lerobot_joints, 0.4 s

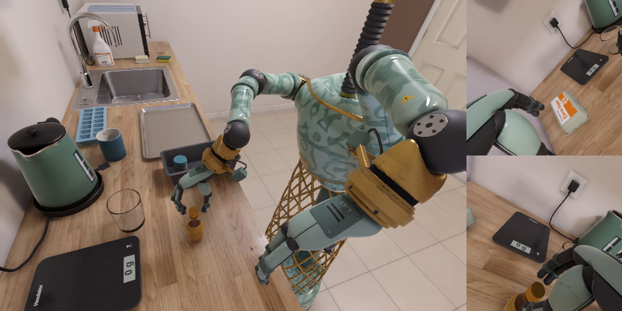R joints 110 -13 68 59 -98 -63 98, 501 100 124, 7 25 -97, 97 -26 0, 35, tips 13 15 105, 18 62 106, 4 63 105. L joints 149 -12 -66 90 -113 72 110, 406 334 277, 0 0 -100, -100 0 0, 81, tips 13 10 103, 18 -89 104, 3 -89 105. Torso joints 730. Camera 545 436 563, -29 -72 -64, -94 33 5
{"right_j1.pos": 109.5, "right_j2.pos": -12.8, "right_j3.pos": 67.7, "right_j4.pos": 58.8, "right_j5.pos": -98.3, "right_j6.pos": -62.6, "right_j7.pos": 98.1, "right_grip.pos": 44, "right_thumb_x.pos": 12.9, "right_thumb_y.pos": 14.8, "right_thumb_z.pos": 104.6, "right_index_x.pos": 17.7, "right_index_y.pos": 62.4, "right_index_z.pos": 105.5, "right_middle_x.pos": 3.5, "right_middle_y.pos": 62.7, "right_middle_z.pos": 105.4, "left_j1.pos": 149.0, "left_j2.pos": -11.7, "left_j3.pos": -65.5, "left_j4.pos": 90.0, "left_j5.pos": -112.5, "left_j6.pos": 71.5, "left_j7.pos": 109.9, "left_grip.pos": 100, "left_thumb_x.pos": 12.7, "left_thumb_y.pos": 10.3, "left_thumb_z.pos": 103.3, "left_index_x.pos": 17.8, "left_index_y.pos": -89.0, "left_index_z.pos": 104.3, "left_middle_x.pos": 3.4, "left_middle_y.pos": -89.5, "left_middle_z.pos": 105.3, "t1.pos": 730.1}

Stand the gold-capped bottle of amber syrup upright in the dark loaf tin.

{"right_j1.pos": 108.5, "right_j2.pos": -12.9, "right_j3.pos": 66.3, "right_j4.pos": 59.6, "right_j5.pos": -99.2, "right_j6.pos": -61.4, "right_j7.pos": 99.7, "right_grip.pos": 26, "right_thumb_x.pos": 13.0, "right_thumb_y.pos": 21.1, "right_thumb_z.pos": 104.6, "right_index_x.pos": 17.7, "right_index_y.pos": 52.8, "right_index_z.pos": 105.5, "right_middle_x.pos": 3.5, "right_middle_y.pos": 54.8, "right_middle_z.pos": 105.4, "left_j1.pos": 149.0, "left_j2.pos": -11.7, "left_j3.pos": -65.5, "left_j4.pos": 90.1, "left_j5.pos": -112.5, "left_j6.pos": 71.5, "left_j7.pos": 109.8, "left_grip.pos": 100, "left_thumb_x.pos": 12.7, "left_thumb_y.pos": 10.3, "left_thumb_z.pos": 103.3, "left_index_x.pos": 17.8, "left_index_y.pos": -89.0, "left_index_z.pos": 104.3, "left_middle_x.pos": 3.4, "left_middle_y.pos": -89.5, "left_middle_z.pos": 105.3, "t1.pos": 730.1}
